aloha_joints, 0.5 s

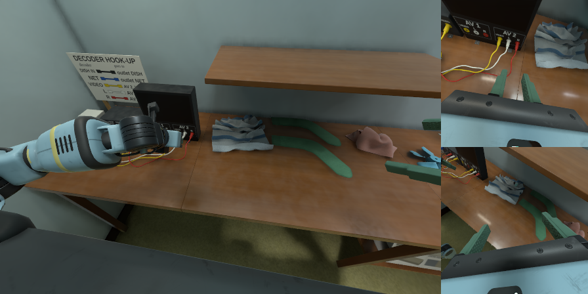R joints 38 69 20 140 -93 80 -6, 407 -308 365, 69 40 -60, 68 -65 34, 110. L joints 87 54 -72 125 -142 80 70, 535 236 175, 67 1 -74, 2 -100 0, 32. Torso joints 449. Base. Head 9 47. Camera 168 12 563, 68 10 -73, 15 -99 0
[1.517, 0.948, -1.254, 2.177, -2.480, 1.404, 1.215, 0.29, 0.666, 1.207, 0.353, 2.445, -1.631, 1.389, -0.097, 1.00, 0.449, 0.000, 0.000, 0.000, 0.151, 0.819]

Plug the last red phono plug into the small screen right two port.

done
